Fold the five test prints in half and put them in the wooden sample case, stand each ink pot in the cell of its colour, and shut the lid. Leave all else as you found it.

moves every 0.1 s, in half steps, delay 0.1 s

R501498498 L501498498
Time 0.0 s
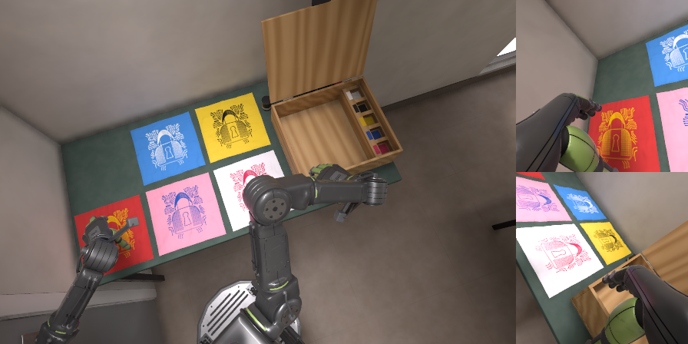C571 R552754324500600499427501568096t515488623i521606624m504606625r487607622l472604602e506678295 L390747287499600500573501432097t515512623i521394624m504394625r487393622l472396602e374723205

R501492498 L501494496
R499480498e502484501 L501480496e502484501
R499464496e502466501 L499464498e500466500
R499452496e502456501 L499452498e502454501
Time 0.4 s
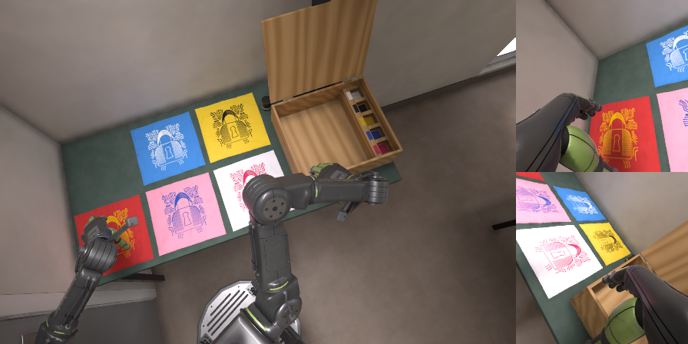C571 R552750324500600499427501568096t515488623i521606624m504606625r487607622l472604602e506674295 L390743287499600500573500432097t515512623i521394624m504394625r487393622l472396602e374719205

R501446496e501456498 L499446496e503452503
R501450498e500458500 L501450496e503456503
R501456498e501460502 L501456498e501458502
R501458496e501460502 L501458498e501458502
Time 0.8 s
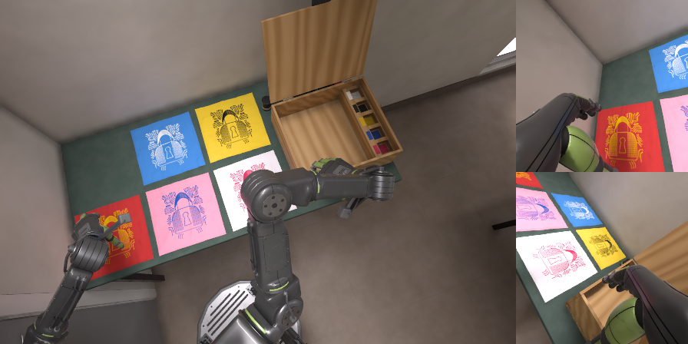C571 R552740324500600499427501568096t515488623i521606624m504606625r487607622l472604602e506664294 L390733287499600500573500432097t515512623i521394624m504394625r487393622l472396602e374709205

R501456496e502458501 L501456498e502458501
R499458496e502460501 L501458496e500460500
R499460498e501462502 L499460496e500462500
R501470498e503464505 L499470496e498466499
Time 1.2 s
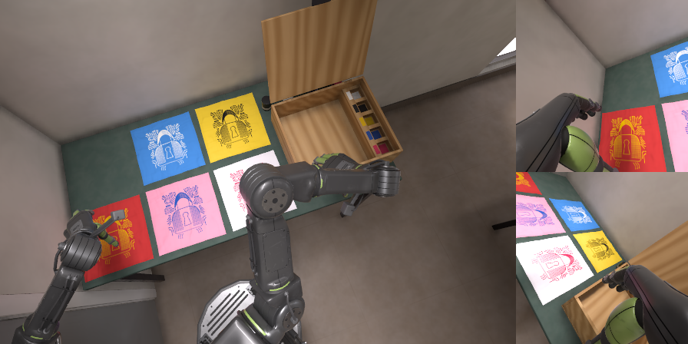C571 R552732324500600499427501568096t515488623i521606624m504606625r487607622l472604602e506658294 L390725287499600500573500432097t515512623i521394624m504394625r487393622l472396602e374703205

R501484496e505480506
hold
hold
L501494496
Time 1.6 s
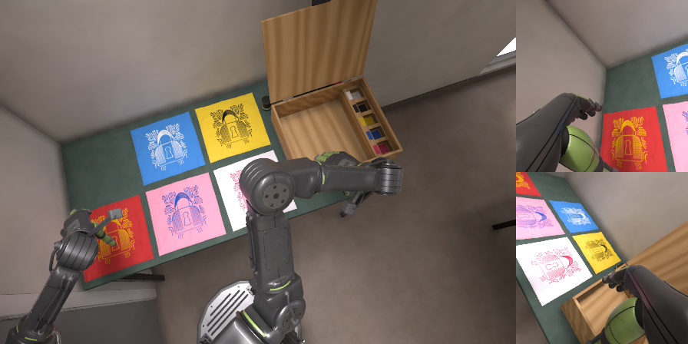C571 R552730324500600499427501568096t515488623i521606624m504606625r487607622l472604602e506653295 L390723287499600500573500432097t515512623i521394624m504394625r487393622l472396602e374698205

hold
hold
B501496496
B504488488
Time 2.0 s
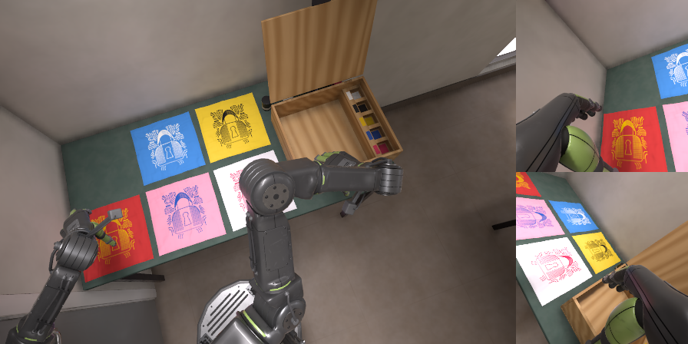C571 R552729323500600499427501568096t515488623i521606624m504606625r487607622l472604602e506653295 L390722287499600500573500432097t515512623i521394624m504394625r487393622l472396602e374698205

B506478479
B509469470
B511461463
B512455457
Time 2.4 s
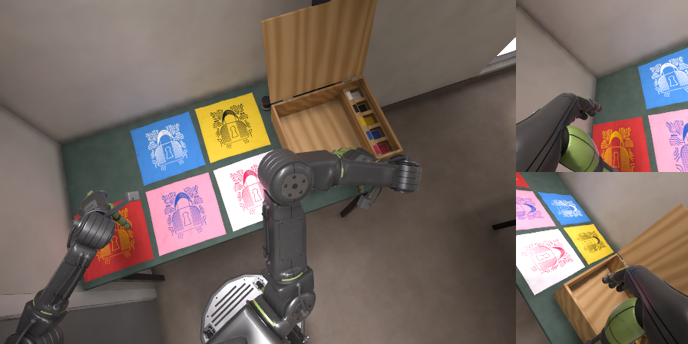C571 R570729329501600499433501575096t515488623i521606624m504606625r487607622l472604602e522653305 L405722307500600500567500426097t515512623i521394624m504394625r487393622l472396602e382698227

B513450452
B513446448
B514444446
B514444446
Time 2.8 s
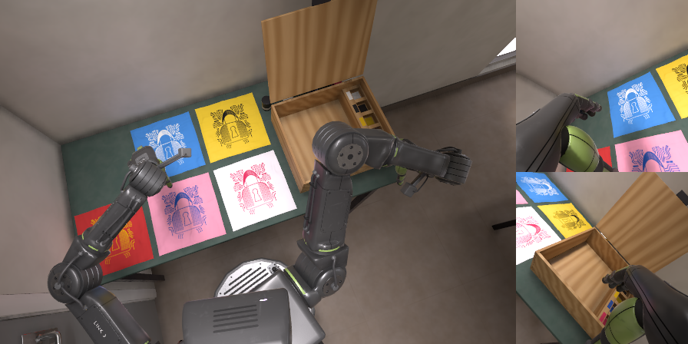C571 R598729334500600499444501583096t515488623i521606624m504606625r487607622l472604602e543653315 L431722334500600500556500417097t515512623i521394624m504394625r487393622l472396602e395698253

B514446447
B513448450
B512452454
B511458460
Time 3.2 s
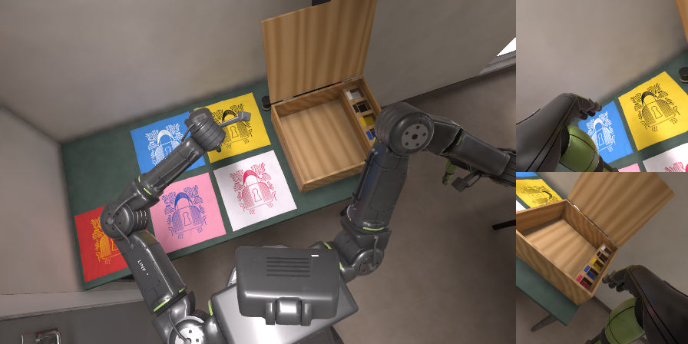C571 R635729335500600499459501591096t515488623i521606624m504606625r487607622l472604602e581653326 L471722364499600500541500409097t515512623i521394624m504394625r487393622l472396602e424698294

B509466467
B507474475
B505483483
hold
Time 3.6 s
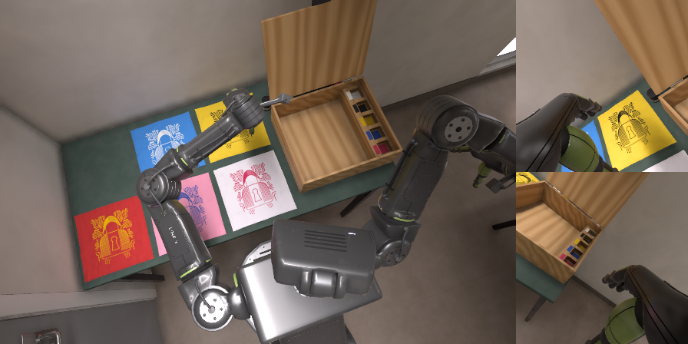C571 R652730333499600499466501594096t515488623i521606624m504606625r487607622l472604602e595652328 L491722375499600500534500406097t515512623i521394624m504394625r487393622l472396602e437698308

hold
hold
hold
hold
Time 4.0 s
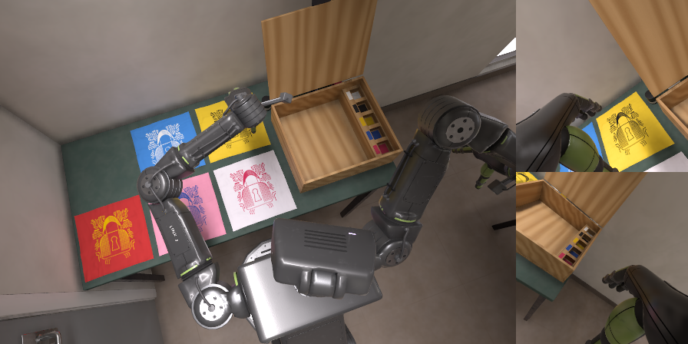C571 R651729332500600499467501594096t515488623i521606624m504606625r487607622l472604602e597652328 L490722375500600500534500406097t515512623i521394624m504394625r487393622l472396602e438698310

hold
hold
hold
hold
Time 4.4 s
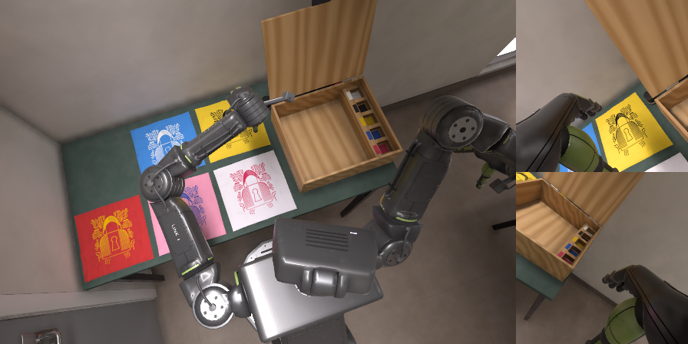C571 R653729333500600499467501594096t515488623i521606624m504606625r487607622l472604602e598653329 L492722376499600500533500406097t515512623i521394624m504394625r487393622l472396602e439698310

hold
L495502494500504500500t500497501i500503501m500504500r500504500l500502501
L493506489500510500500t500489501i500512501m500512500r500512500l500509505
L484512485500518500500t500488501m500512500r500512500l500508504
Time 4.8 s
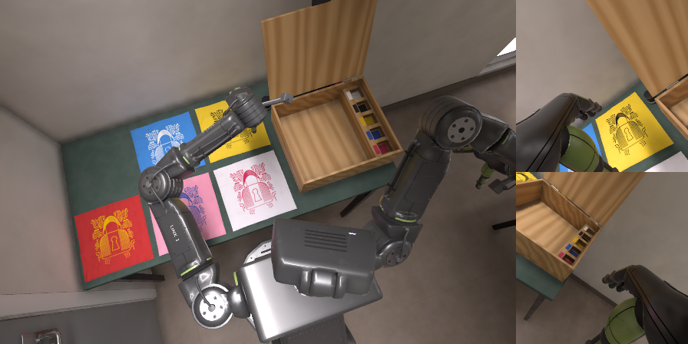C571 R652729333500600499467501594096t515488623i521606624m504606625r487607622l472604602e598653329 L491723375499600500530500405095t515508624i521399626m504398625r488398622l472398604e438699309

L479518481500524500500t500487500i500512500m500512500r500512500l501507503
L475524478501528498500t500489500i500510500m500512500r500512500l501511503
L474528475501532498500t500488500i500512500m500512500r500512500l500513502
L477530474500534500500t500486500i500511500m500512500r500512500l499512501
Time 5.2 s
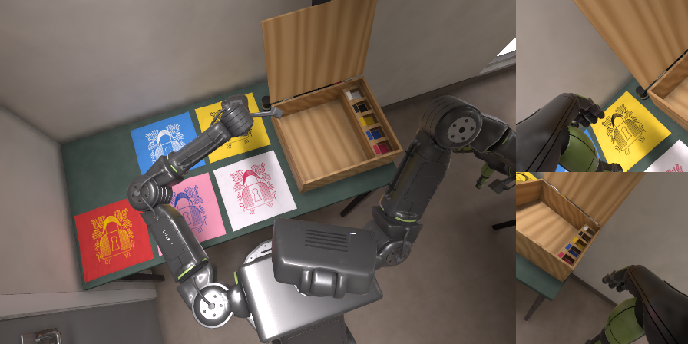C571 R652729333500600499467501594096t515488623i521606624m504606625r487607622l472604602e598653329 L486729371500600500509500400064t515493624i521414626m504414625r488414622l473414610e428705304

L480530475500534500500t500494500i500506500m500507500r500506500l499504499
L482530478501532498500t500492500i500503500m500502500r500505500l500501499
L484532478501532498500t500498500i500505500m500504500r500504500l500502500
L486534479500534500500t500497500i500504500l500503500
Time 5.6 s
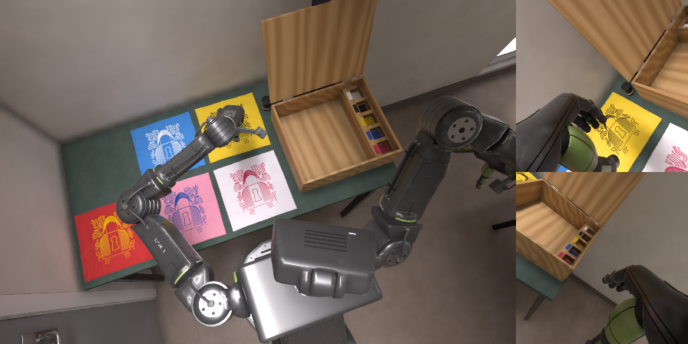C571 R652729333500600499467501594096t515488623i521606624m504606625r487607622l472604602e598653329 L482736366500600501484501401047t515483625i521422626m504421625r488422622l473420609e420712297

L487534479500534500500t500491498i500506499m500504499
L491534481500532500500t501478495i500512498m500507499
L495536482501532498500t500501500i500499500m500501500
L497536482499534498500i500497501e487518481
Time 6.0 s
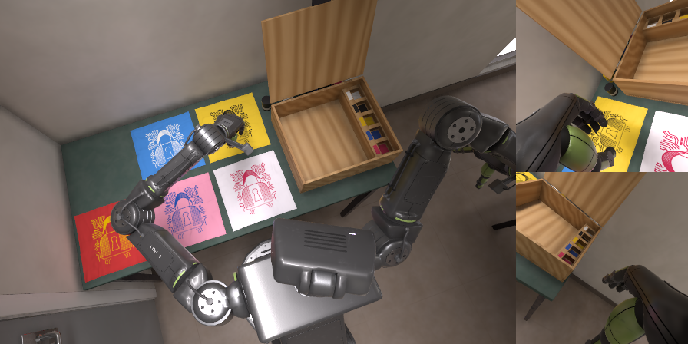C571 R652729333500600499467501594096t515488623i521606624m504606625r487607622l472604602e598653329 L480743363500600501463500407026t516470622i521431624m504427625r488424622l472422609e416716293

L501538484498534499500m500497501
L503538484500532500500i500498500
L505540483500532500500m500499500
L503540484500534500500
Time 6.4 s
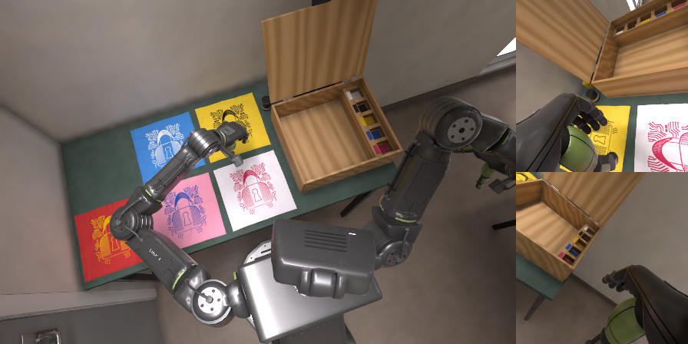C571 R652729333500600499467501594096t515488623i521606624m504606625r487607622l472604602e598653329 L481752360500600500440500420042t515482624i521425625m504425626r488424622l472422609e414721289

L505542485501534498500
L507544485501532498500
L507544485500532500500
L510546486502534501500
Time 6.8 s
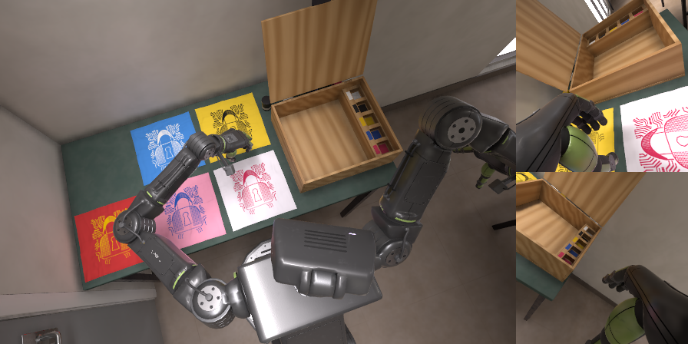C571 R652729333500600499467501594096t515488623i521606624m504606625r487607622l472604602e598653329 L482763357500600500420500440043t515482624i521425625m504425625r488424622l472422609e414728287

L513546485502534501500
L512542487500530500500
L512538489500526500500
L509528492500520500500
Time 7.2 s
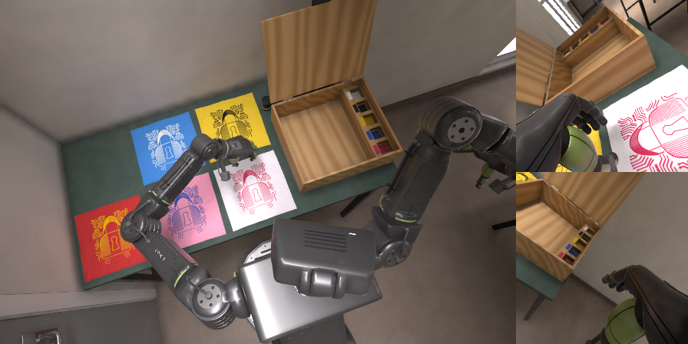C571 R652729333500600499467501594096t515488623i521606624m504606625r487607622l472604602e598653329 L485773354500600500409500460043t515482624i521425625m504425625r488424622l472422609e417733288

L506518495500512500500
L504508495501506498500
hold
hold
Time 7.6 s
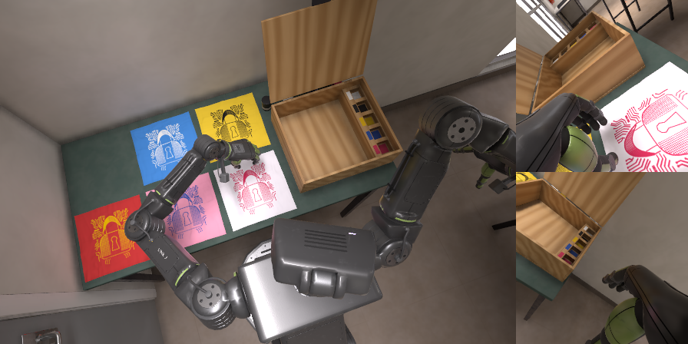C571 R652729333500600499467501594096t515488623i521606624m504606625r487607622l472604602e598653329 L487776354501600500406500465043t515482624i521425625m504425625r488424622l472422609e418735289

hold
hold
hold
L499496498
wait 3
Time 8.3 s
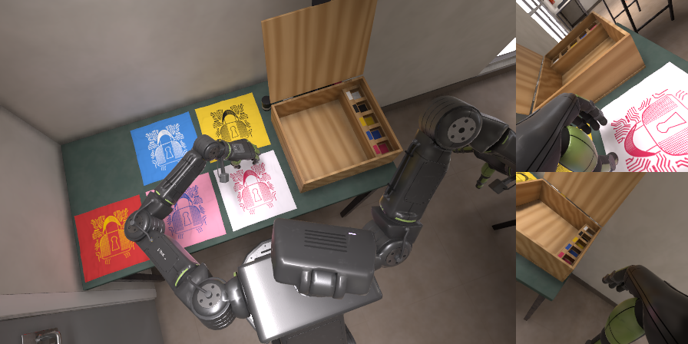C571 R652729333500600499467501594096t515488623i521606624m504606625r487607622l472604602e598653329 L486775354501600500406501465043t515482624i521425625m504425625r488424622l472422609e418735289

hold
R498498499502502501500
R499496502504504499500
R498494506508506500500
R498492508510510501500
R498492512512512502500
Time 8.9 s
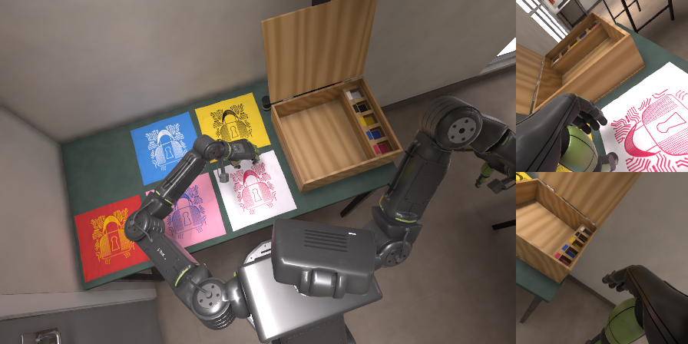C571 R652729334499600503470497595096t515488623i521606624m504606625r487607622l472604602e598652328 L486775354501600500406500465043t515482624i521425625m504425625r488424622l472422609e418735289

R500490515516516501500
R501488517520518502500e497494495
R503486518522522503500e497494495
R505482516524524503500e496492493
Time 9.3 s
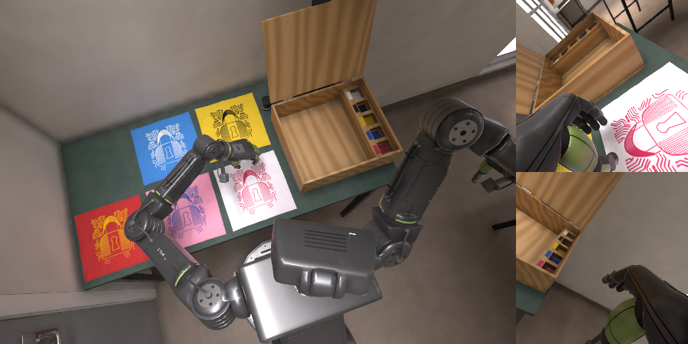C571 R652727338499599514481486597096t515488623i521606624m504606625r487607622l472604602e597651327 L486775354501600500406500465043t515482624i521425625m504425625r488424622l472422609e418735289

R505478516527528502500e495490490 L499498498
R508474515529530502500e493488489
R510472514532532505500e494486486
R514468508534536506500e495486484
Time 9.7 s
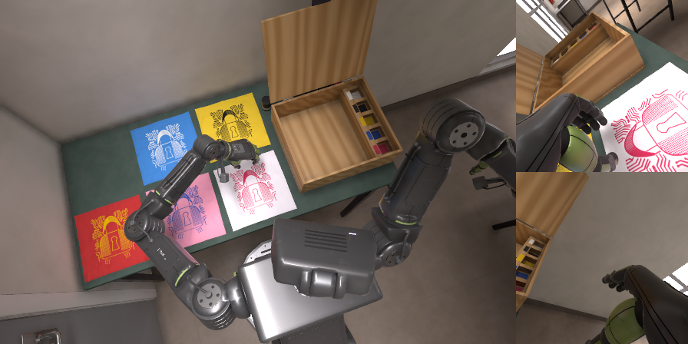C571 R654722344503593536504464593096t515488623i521606624m504606625r487607622l472604602e596648324 L486775354501600500406501465043t515482624i521425625m504425625r488424622l472422609e418735289

R518466501536540507500e492486485
R521462494538542507500e493486483
R521462486537544509500e491484481
R524462476539546510500e491484481
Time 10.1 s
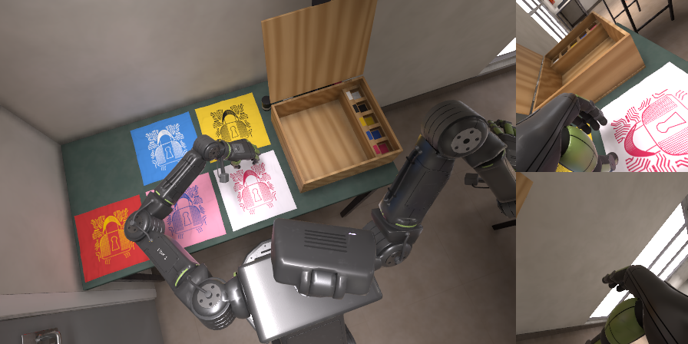C571 R659714345512581558533442574096t515488623i521606624m504606625r487607622l472604602e595645320 L486775354501600500406500465043t515482624i521425625m504425625r488424622l472422609e418735289

R526464464539550510500e491484481
R527482458527552508500e482486482
R525518466493544502500e472492496
R516552482461528497500e465500510
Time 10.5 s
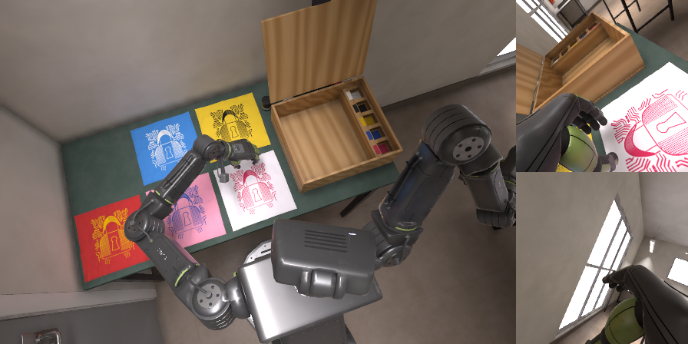C571 R666709338531569566560432543096t515488623i521606624m504606625r487607622l472604602e591642316 L486775354501600500406501465043t515482624i521425625m504425625r488424622l472422609e418735289

R510564488443514495500e466504517 L498498499
R505566485435510495500e463508518
R499560475431508494500e459508517
R496554465431506494500e459510519
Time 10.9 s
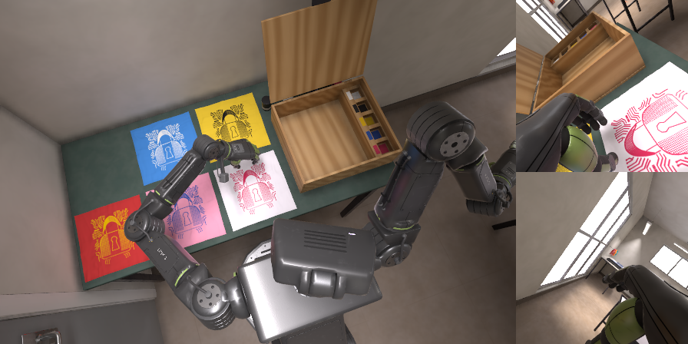C571 R668724334540587527563452561096t515488623i521606624m504606625r487607622l472604602e583643320 L486775354501600500406500465043t515482624i521425625m504425625r488424622l472422609e418735289

R492546458428504495500e461512519
R488540450426504494500e459512519
R485530445426504494500e459514517
R482518442426502496500e460516515
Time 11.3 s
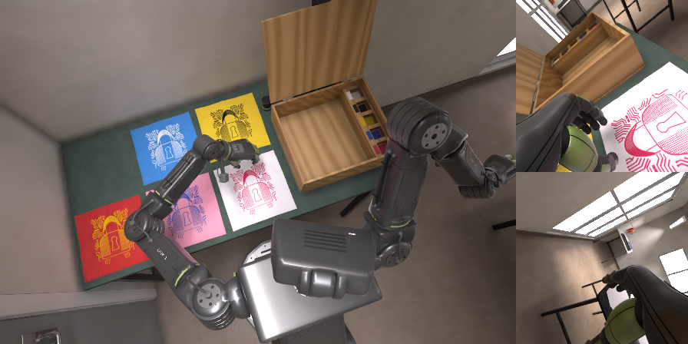C571 R667734324544588483564482575096t515488623i521606624m504606625r487607622l472604602e577645323 L486775354501600500406501465043t515482624i521425625m504425625r488424622l472422609e418735289

R480506442423502498500e460516515
R476494441423502500500
R471484439423504500500
R468472440423504498500e460522515
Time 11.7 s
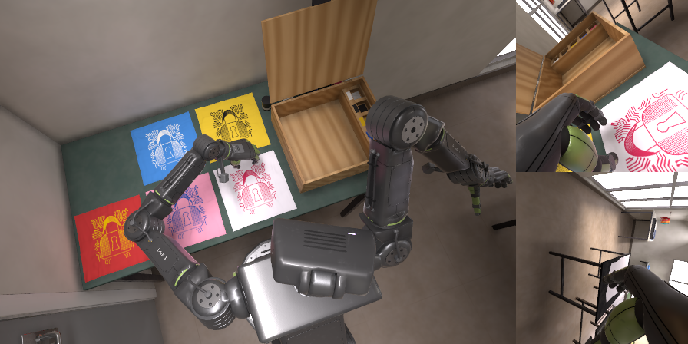C571 R662735309545559433565530570096t515488623i521606624m504606625r487607622l472604602e567649327 L486775354501600500406500465043t515482624i521425625m504425625r488424622l472422609e418735289

R466460448425506500500e460522515
R461452455427508501500e463520512
R458446460427508501500e464520508
R454438467429510501500e467520507
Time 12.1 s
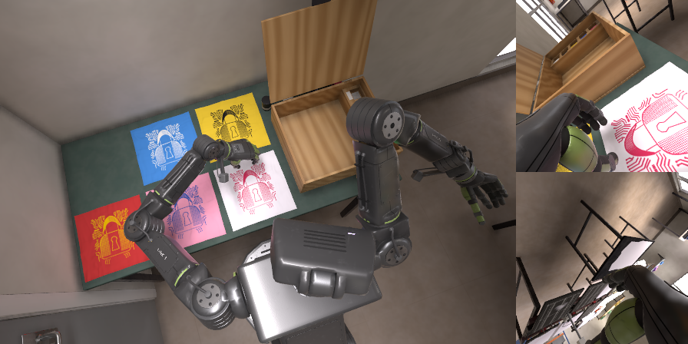C571 R655726298542519411567559545096t515488623i521606624m504606625r487607622l472604602e560653329 L486775354501600500406501465043t515482624i521425625m504425625r488424622l472422609e418735289

R453432484431508506500e468514501
R458432506438500519500
R468440524450494529500
R478444531460490534500
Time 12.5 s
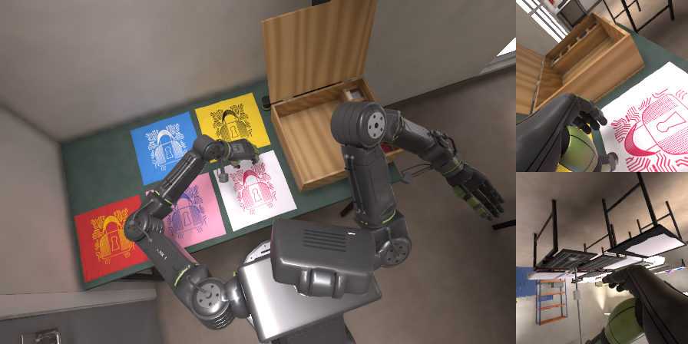C571 R644708297542472413561579504096t515488623i521606624m504606625r487607622l472604602e553653326 L486775354501600500406501465043t515482624i521425625m504425625r488424622l472422609e418735289

R484446531468488536500e497464453
R485448529470486537500
R484448526471488535500
R483448522474488532500
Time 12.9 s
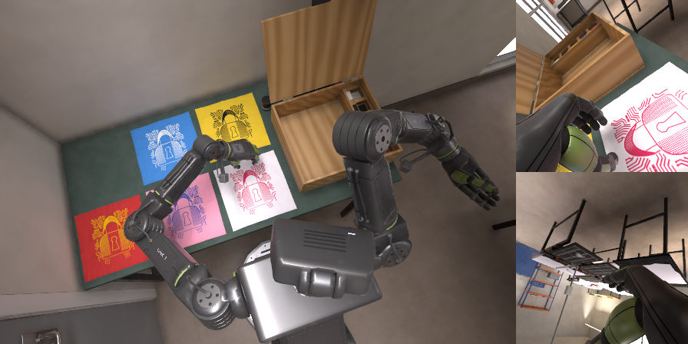C571 R641697305558466426538592488096t515488623i521606624m504606625r487607622l472604602e552645315 L486775354501600500406501465043t515482624i521425625m504425625r488424622l472422609e418735289

R484450518476488530500
R484452512477490528500
R485454508477490527500
R485458508480490525500
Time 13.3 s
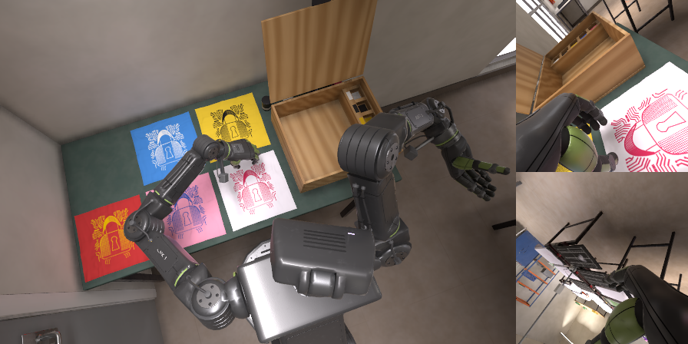C571 R637686309572468438518595473096t515488623i521606624m504606625r487607622l472604602e552639304 L486775354501600500406501465043t515482624i521425625m504425625r488424622l472422609e418735289

R486460504482492524500
R487462502483492522500
R487466500486492519500
R488468498488492517500
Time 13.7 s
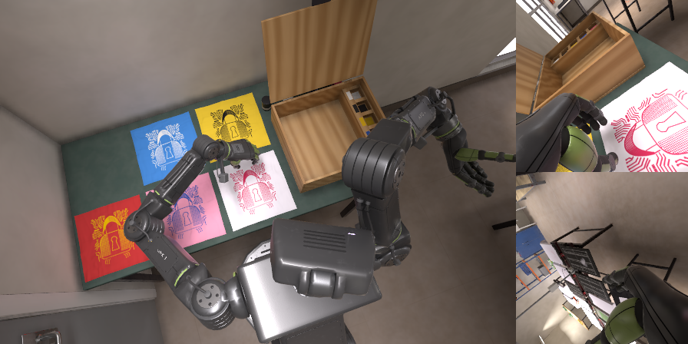C571 R635679311580474446505593463096t515488623i521606624m504606625r487607622l472604602e553637298 L486775354501600500406501465043t515482624i521425625m504425625r488424622l472422609e418735289

R490472497489494515500
R490476497490496514500
R492480498493496510500
R495484496493496508500
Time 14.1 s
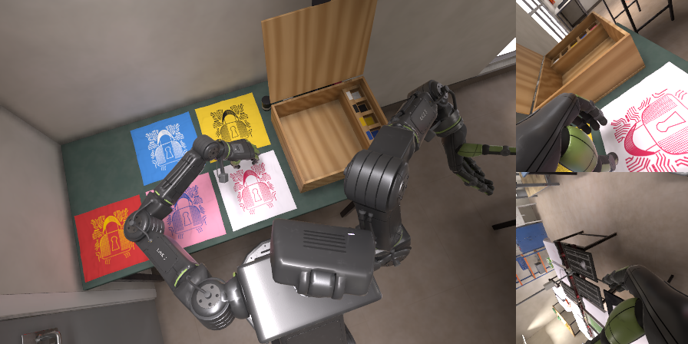C571 R632673311586480452496589455096t515488623i521606624m504606625r487607622l472604602e553635292 L486775354501600500406501465043t515482624i521425625m504425625r488424622l472422609e418735289

R495488494494498506500
R497492497496498505500
R499494498
hold
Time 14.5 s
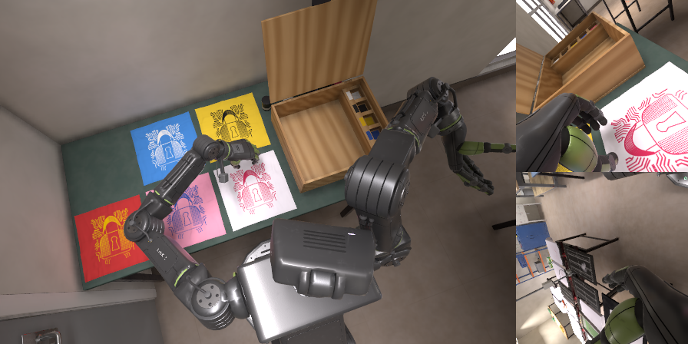C571 R631670311588483455492587451096t515488623i521606624m504606625r487607622l472604602e553635290 L486775354501600500406501465043t515482624i521425625m504425625r488424622l472422609e418735289

hold
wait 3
R503498497
R504498495
hold
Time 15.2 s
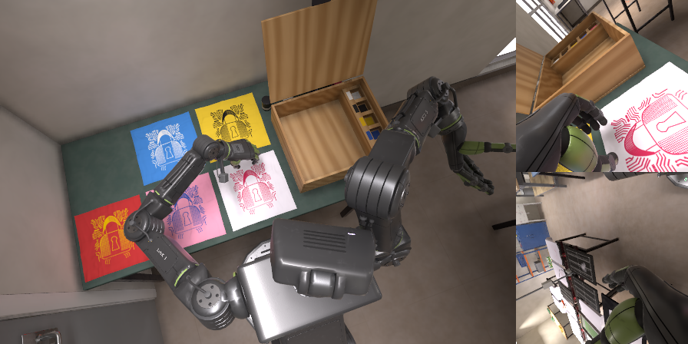C571 R631670311588483455492587451096t515488623i521606624m504606625r487607622l472604602e553635289 L486775354501600500406501465043t515482624i521425625m504425625r488424622l472422609e418735289

hold
Rt500501500i500499500m500499500r500499500l500499500
R505500489501504498500t500512501i500488501m500488500r500488500l500491505e508498502
R510500480499510496500t500511501i500487501l500492504e520494504
R518500470498518493500t500515501i500487501m500488500r500489500e532492504
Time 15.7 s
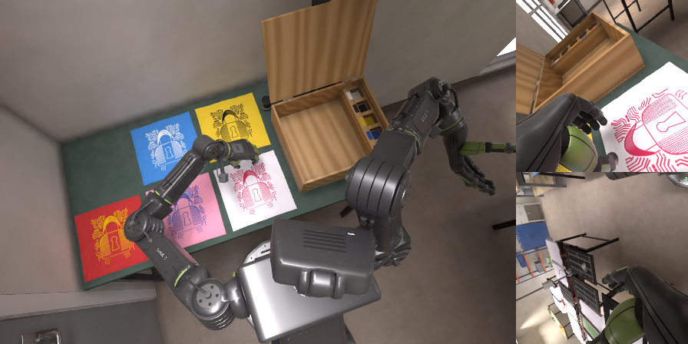C571 R632670309587482453492587451090t515494624i521598625m504600625r488600622l472600605e555634289 L486775354501600500406501465043t515482624i521425625m504425625r488424622l472422609e418735289

R522498461497522489500t500513500i500488500m500488500r500488500l501490504e544490505
R525498451496528486500t500513500i500488500m500488500r500488500l500487502e556488502
R526496447496530484500t500512500i500490500m500488500r500488500l500487501e562488502
R525496447496530484500t500505500m500492500l500493500e555492506
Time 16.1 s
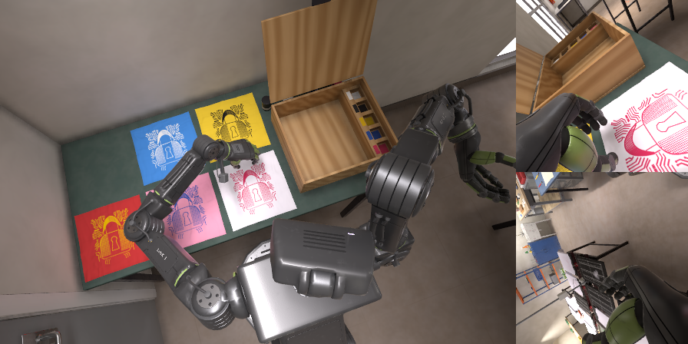C571 R636669300575473439491586451059t515510624i521583626m504585625r488585622l473585610e566632290 L486775354501600500406501465043t515482624i521425625m504425625r488424622l472422609e418735289

R522494448496530484500t500508500i500496500m500498500r500494500l500498499e543496511
R514492446493530481500t500502500i500496500m500496500r500496500l500498500e534498510
R509488444491530481500t500503500i500496500m500496500r500496500e526500510
R505484443492528479500t500507499i500494499m500496499e516502509
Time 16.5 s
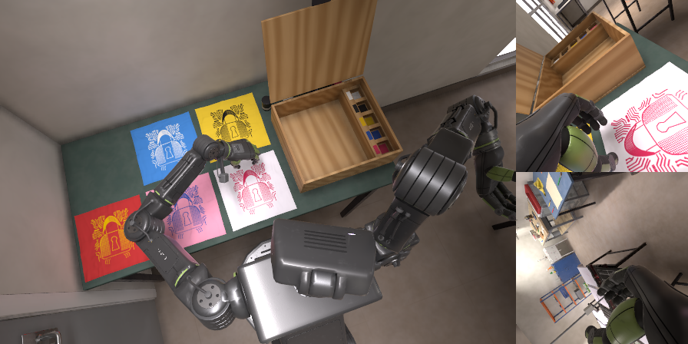C571 R640668288554461426491586449046t515517624i521577626m504579625r488578622l473579609e574631291 L486775354501600500406501465043t515482624i521425625m504425625r488424622l472422609e418735289

R500482446492528479500t501521496i500488498m500494499l500499500
R493480448491528481500t500505499i500497499m500498499e495506524
R490476451491526481500t500494501i500504501m500500501e487508536
R487474454490526478500m500502501e481512540
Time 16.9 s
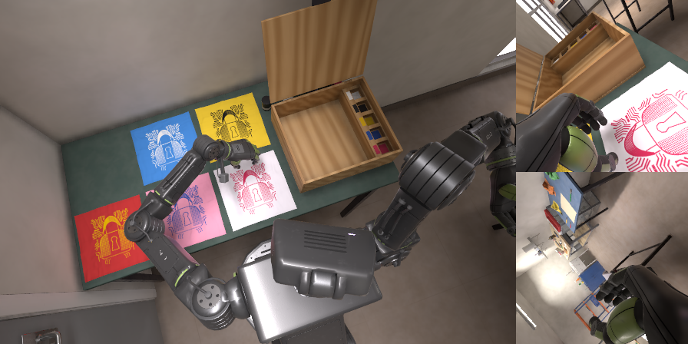C571 R639664278534451420493583445025t516531622i521568624m504573625r488576622l473578609e575632294 L486775354501600500406501465043t515482624i521425625m504425625r488424622l472422609e418735289

R483474453488524478500e486514540
R479474454488524478500i500501500e487514536
R474470455488524478500e485516543
R470470460488524478500e483524555
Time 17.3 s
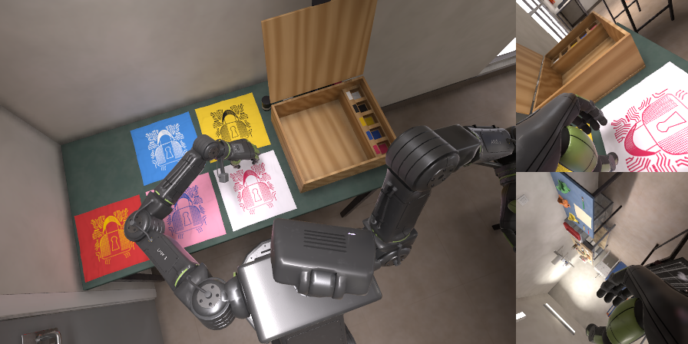C571 R634657267505439421496579438042t515519625i521575626m504575625r488576622l473578609e571635305 L486775354501600500406501465043t515482624i521425625m504425625r488424622l472422609e418735289

R466468467488522478500e485530562
R462468474486522477500e488536565
R458468479484520476500e492542567
R458468481484520476500e495538557
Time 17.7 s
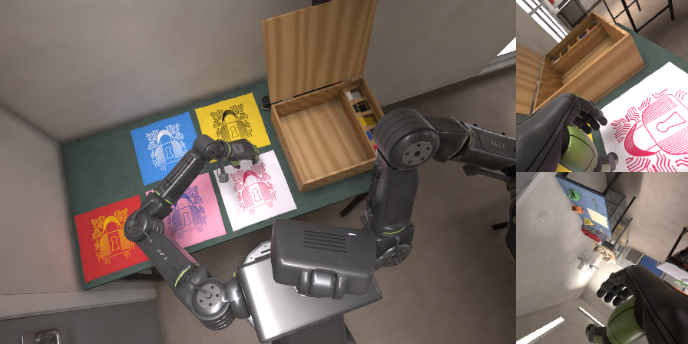C571 R625650261481432430498572431042t515518625i521575626m504575625r488576622l473578609e568643319 L486775354501600500406501465043t515482624i521425625m504425625r488424622l472422609e418735289

R456466480485520474500e500526535
R452466479484520476500e504528537
R451468481484520476500e510540549
R450470485482520476500e519548556
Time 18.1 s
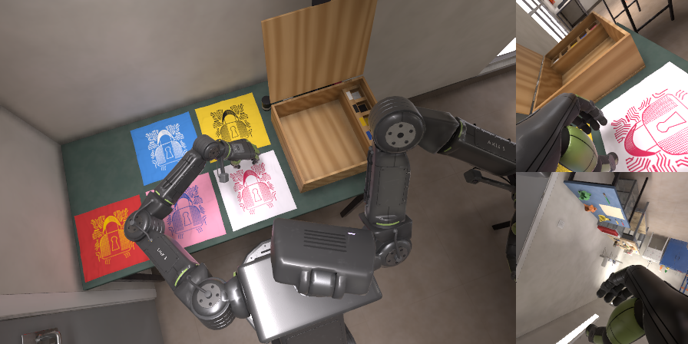C571 R615642258458429443499563422042t515518625i521575626m504575625r488576622l473578609e570650329 L486775354501600500406501465043t515482624i521425625m504425625r488424622l472422609e418735289

R449470489482518476500e526550552
R445470494482518476500e530552551
R444472500480518477500e534554546
R440472505480518477500e531548537
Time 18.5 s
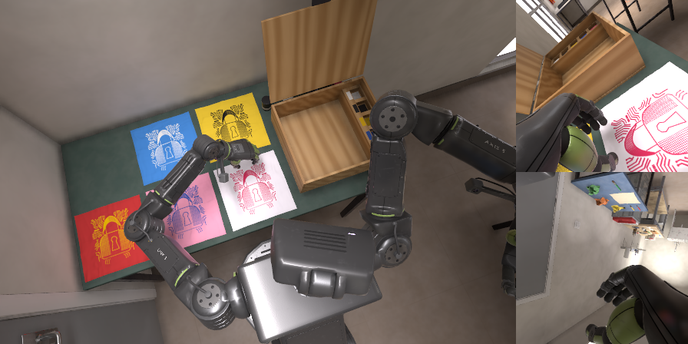C571 R604637257440432458499553415042t515518625i521575626m504575625r488576622l473578609e575659337 L486775354501600500406501465043t515482624i521425625m504425625r488424622l472422609e418735289

R438472511480516475500e518534524
R437478514480516475500e508522515
R437484516480518477500e505516510
R438490517480518477500
